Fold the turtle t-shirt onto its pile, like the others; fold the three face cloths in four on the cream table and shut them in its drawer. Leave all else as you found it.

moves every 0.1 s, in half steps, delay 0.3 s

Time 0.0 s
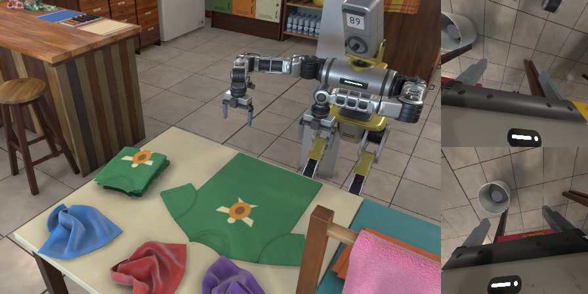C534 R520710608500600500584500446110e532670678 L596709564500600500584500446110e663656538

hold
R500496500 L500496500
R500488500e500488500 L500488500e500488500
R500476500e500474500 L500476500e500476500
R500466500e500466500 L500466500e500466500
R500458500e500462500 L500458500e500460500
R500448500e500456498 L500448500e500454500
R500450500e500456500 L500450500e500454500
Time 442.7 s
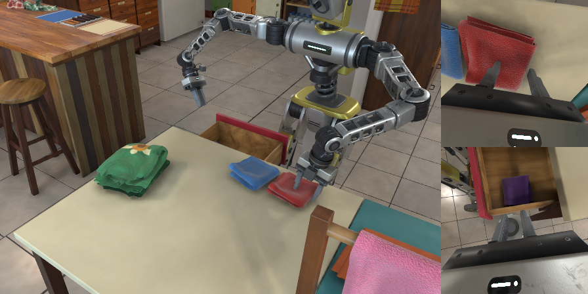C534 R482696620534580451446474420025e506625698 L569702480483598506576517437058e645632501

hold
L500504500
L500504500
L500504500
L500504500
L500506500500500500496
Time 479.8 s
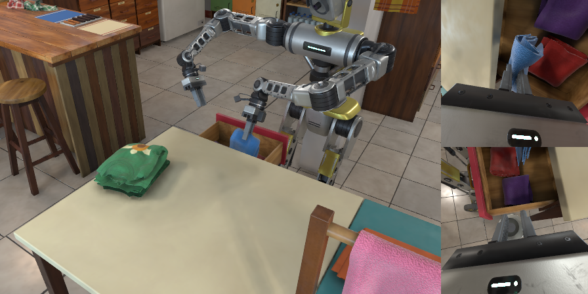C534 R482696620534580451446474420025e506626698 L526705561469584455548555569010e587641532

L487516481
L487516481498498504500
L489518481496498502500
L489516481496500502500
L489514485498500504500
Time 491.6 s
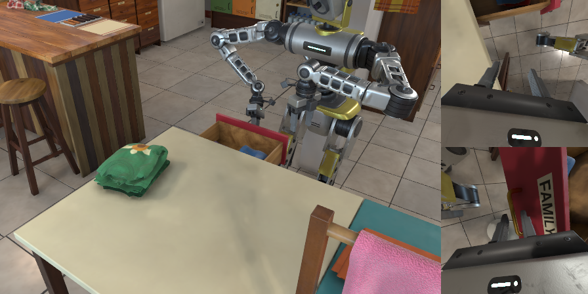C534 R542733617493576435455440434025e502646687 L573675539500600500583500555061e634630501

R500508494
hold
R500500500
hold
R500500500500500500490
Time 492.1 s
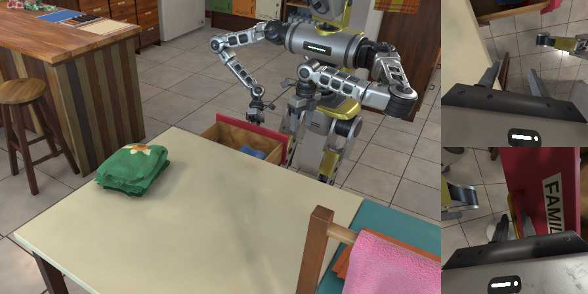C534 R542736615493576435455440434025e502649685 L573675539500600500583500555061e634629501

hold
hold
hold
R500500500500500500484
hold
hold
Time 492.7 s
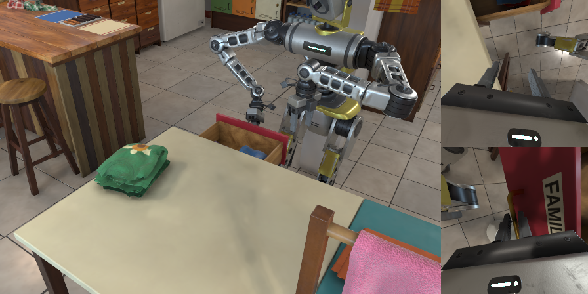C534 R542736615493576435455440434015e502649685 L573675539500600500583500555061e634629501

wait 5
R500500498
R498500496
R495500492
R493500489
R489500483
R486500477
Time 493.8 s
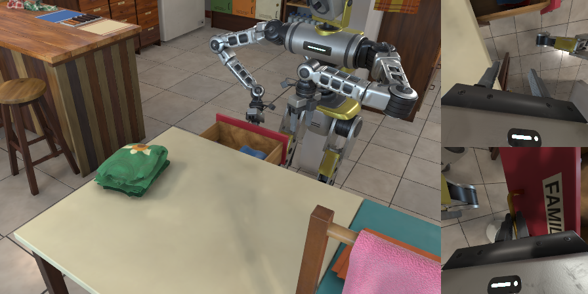C534 R541736615493576435456440434009e502648685 L573675539500600500583500555061e634629501

R482500473
R480500471
R480500471
R480500471
R480500471
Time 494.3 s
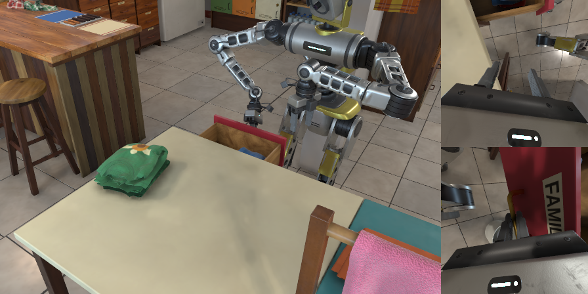C534 R538736610494576436456440433009e500649683 L573675539500600500583500555061e634629501

R480500469
R480500471
R482500471
R480500471
R480500469
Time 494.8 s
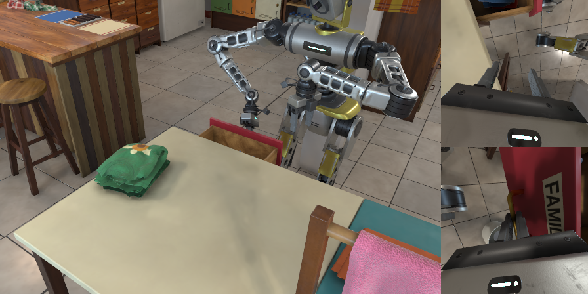C534 R534736603494576436456440433009e499649680 L573675539500600500583500555061e634629501

R480500471
R482500471
R480500471
R480500471
R480500471
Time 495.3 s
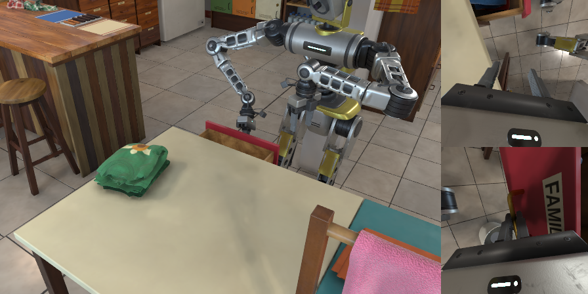C534 R529736596494576436456440433009e497650676 L573675539500600500583500555061e634629501

R482502471
R480502471
R482502471
R482502471
R482502471
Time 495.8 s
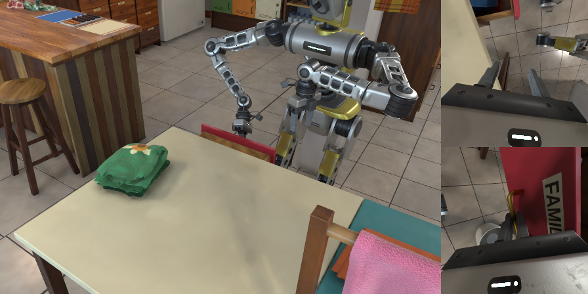C534 R524736589494576436456440433009e496650672 L573675539500600500583500555061e634629501

R482502471
R482502471
R482502471
R482502471
R482502471
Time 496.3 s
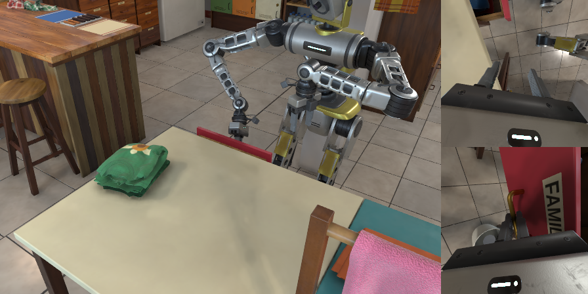C534 R520736583494576435456440433009e494650667 L573675539500600500583500555061e634629501

R482502471
R484502475
R489502481
R491502485
R493502485
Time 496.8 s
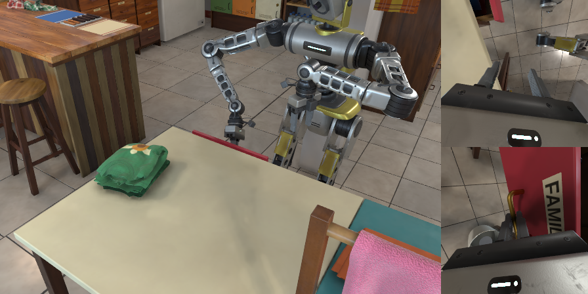C534 R515736576494576435456440433009e493650662 L573675539500600500583500555061e634629501

R491502485
R493502485
R493502487
hold
hold
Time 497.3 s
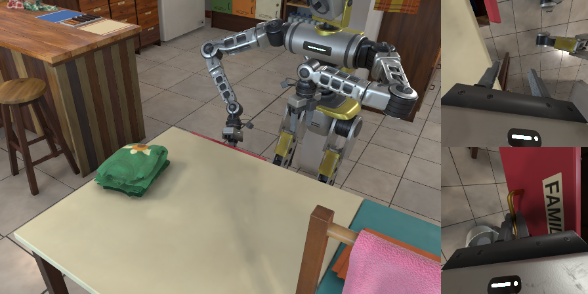C534 R514736573494576435456440433009e492650660 L573675539500600500583500555061e634629501

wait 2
R496502494
R495502490e497496486
R495502490e495494484
R495502490e497496486
R495502490e497496488
R495502490
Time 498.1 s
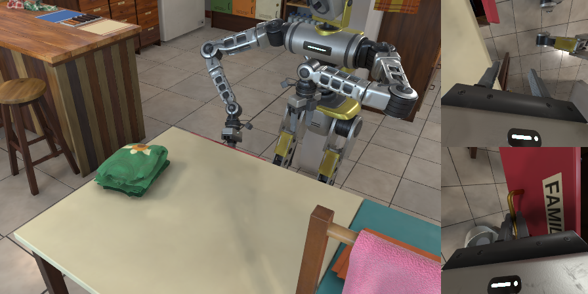C534 R513736572494576435456440433009e492648657 L573675539500600500583500555061e634629501

R495502490
R495502490e497496486
R495500490e497494484
R495500490e497494486
R495500490e497496486
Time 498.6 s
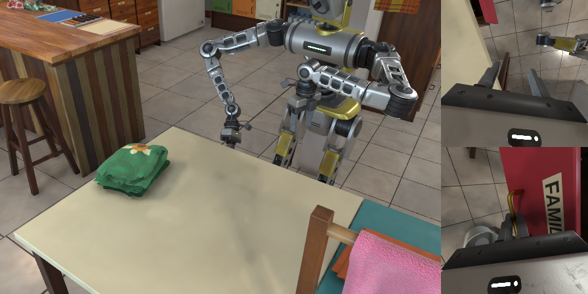C534 R512736571494576435456440434009e491647654 L573675539500600500583500555061e634629501

R495500490
R495500490
R495500490
R495500490
R495500490
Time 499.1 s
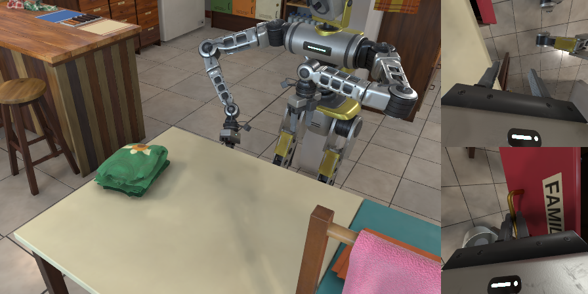C534 R511736569494576435456440433009e490645652 L573675539500600500583500555061e634630501

R495500490
R495500490
R495500490
R495500490e499494486
R495500490e497490482
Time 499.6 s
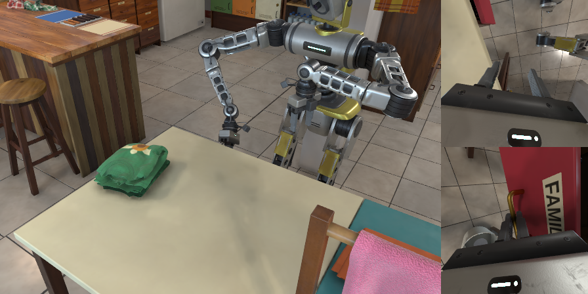C534 R510736568494576435456440433009e490645650 L573675539500600500583500555061e634630501

R495500490e499496486
R495500490e501502492
R493500487e501502492
R493500485e501502492
R500500498500500500500
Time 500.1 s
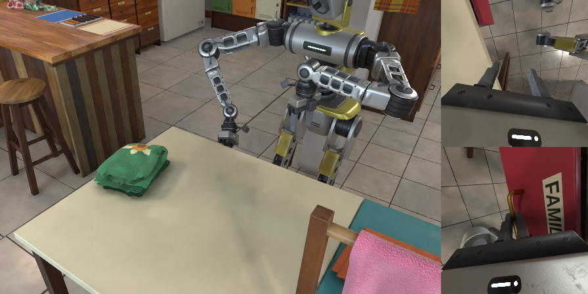C534 R509736567494576435456440433009e490644648 L573675539500600500583500555061e634629501

hold
hold
hold
hold
hold
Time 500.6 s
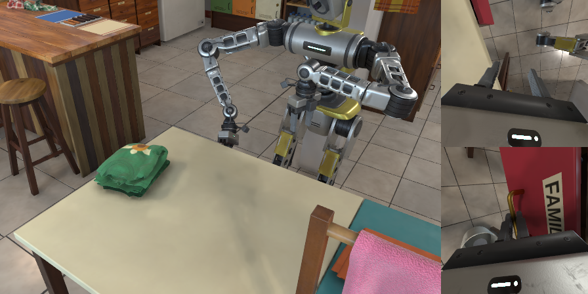C534 R509736567494577436456440433009e489643647 L573675539500600500583500555061e634629501

R500500498498502500515
hold
hold
hold
hold
hold
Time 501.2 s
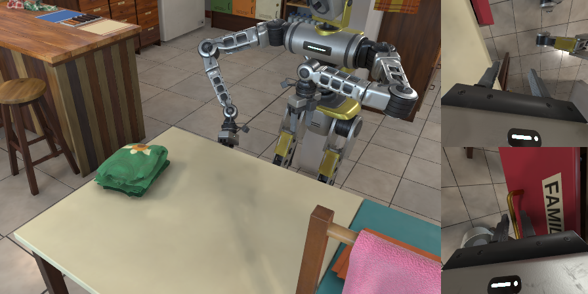C534 R509736566493576435455440434024e490644648 L573675539500600500583500555061e634629501

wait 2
R502492506
R503484514
R501480518502498500500
R501480518
R503480516
R503480520500500500535
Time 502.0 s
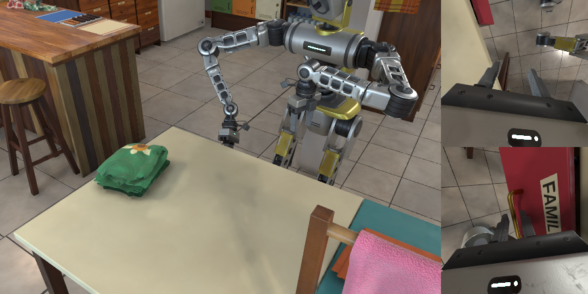C534 R509733569494576436455440433024e489641650 L573675539500600500583500555061e634629501

R512482535
R523484548
R528486554
R528486554
R526486554
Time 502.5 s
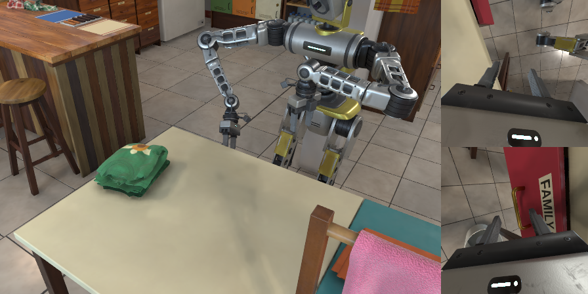C534 R512728577494576436456440433059e489637659 L573675539500600500583500555061e634629501

R526486554
R528486554
R527486550
R516492529
R505498508
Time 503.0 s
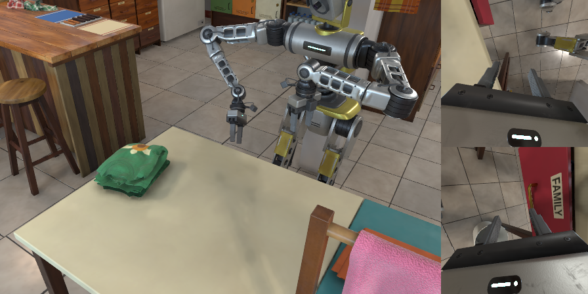C534 R520724593494576436456440433059e492635674 L573675539500600500583500555061e634629501

hold
hold
hold
hold
hold
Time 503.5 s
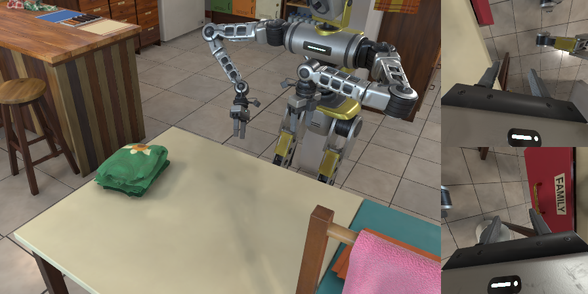C534 R522723596494576436456440433059e494635677 L573675539500600500583500555061e634629501

hold
hold
hold
hold
hold
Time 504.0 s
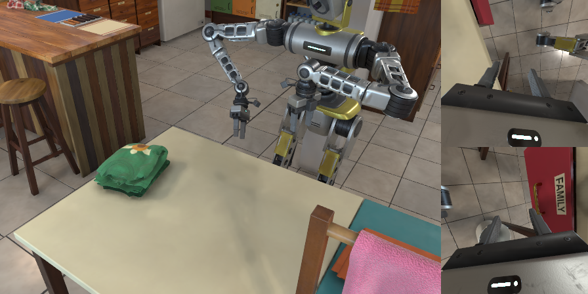C534 R522723596494576436456440433059e494635677 L573675539500600500583500555061e634629501

done
